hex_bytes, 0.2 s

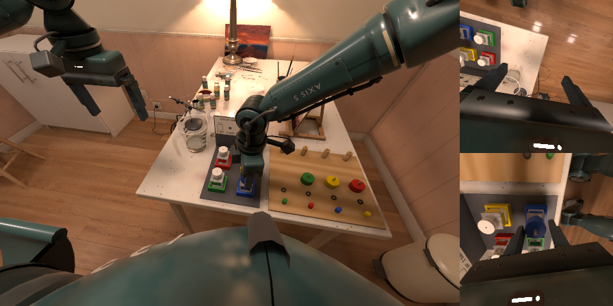R 48 406 279, 0 100 0, 8 0 -100, 48. L -252 222 327, 0 100 0, -99 0 16, 110. Base. Camera 493, 0 74 67, 100 0 0

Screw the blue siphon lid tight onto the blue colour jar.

80D8017FF8008032E58FB800800800800800800000800800800
